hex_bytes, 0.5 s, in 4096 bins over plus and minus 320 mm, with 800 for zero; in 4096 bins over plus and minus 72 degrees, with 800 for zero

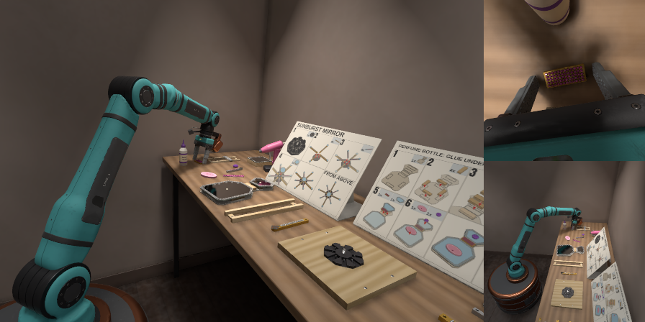R -202 390 1380, -20 97 -17, -66 0 76, 84. Base. Camera 408, 1 27 96, 100 -6 0

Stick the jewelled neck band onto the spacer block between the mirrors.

800800800800800800996800800800
